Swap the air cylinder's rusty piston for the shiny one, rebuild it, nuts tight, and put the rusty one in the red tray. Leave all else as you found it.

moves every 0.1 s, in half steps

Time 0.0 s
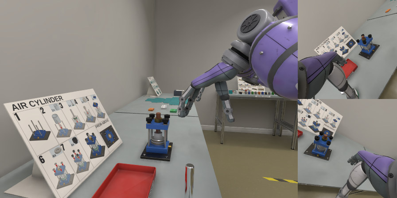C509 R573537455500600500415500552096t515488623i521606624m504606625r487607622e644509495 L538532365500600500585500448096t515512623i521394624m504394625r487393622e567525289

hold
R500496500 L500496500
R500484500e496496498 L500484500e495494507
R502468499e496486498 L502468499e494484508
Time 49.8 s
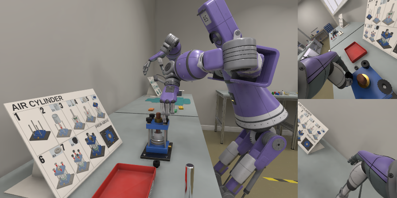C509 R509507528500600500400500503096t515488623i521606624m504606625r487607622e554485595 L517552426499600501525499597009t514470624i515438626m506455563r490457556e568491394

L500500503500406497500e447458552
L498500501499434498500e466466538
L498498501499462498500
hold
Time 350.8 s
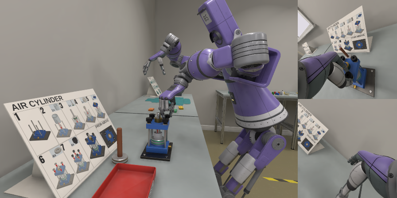C509 R509507527500600500400500503096t515488623i521606624m504606625r487607622e554483596 L521552443500600500586500551010t515470625i515435626m507457574r490460566e576489389

Lt501488496i502513496m500500497r500500497
Lt502483494i503518494
L500500500500508500500m500500497r500500497
L500500500500524500500t501483495m500500497r500500497
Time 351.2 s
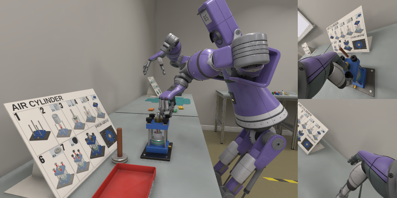C509 R509507528500600500400500503096t515488623i521606624m504606625r487607622e554483596 L521552443500600500587500549007t516469624i516436625m507457571r490460563e577489388

L500500500500538500500m500500497
L500500500500548500500m500500497r500500497e544504477
L500500500500552500500
L500500500501552502500m500500497r500499497
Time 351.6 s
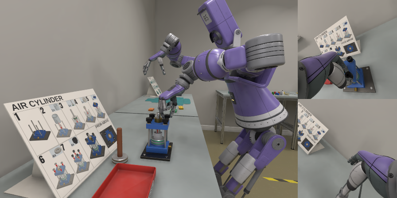C509 R509507527500600500400500503096t515488623i521606624m504606625r487607622e554484596 L521552443500600500598500522007t515469624i516436625m507457567r490460560e586491384

L500500500501552502500
L500500500500552500500
L500500500500550500500m500499498r500499499
L500500500500552500500
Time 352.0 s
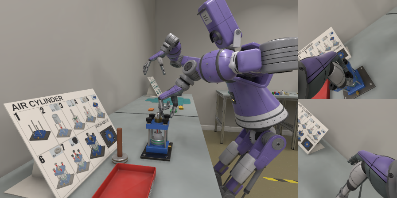C509 R509507527500600500400500503096t515488623i521606624m504606625r487607622e554483596 L521552443500600500598500478008t515469624i515436625m507456564r490458557e594493381

L500500500500554500500
L500500500500552500500m500499499r499499499
L500500500500552500500
L500500500500552500500
